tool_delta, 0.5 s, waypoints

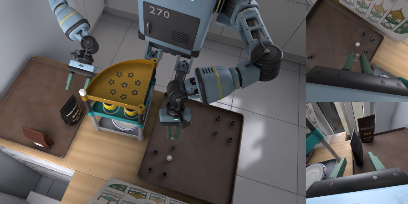R -291 932 552, -26 42 -87, -96 -1 28, 66. L 125 909 338, 2 90 -43, -100 1 -3, 20. Base. Camera 1931, 4 88 47, 100 -5 0

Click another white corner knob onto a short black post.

R500500500500500500500 L557565331495500511480 B500500500
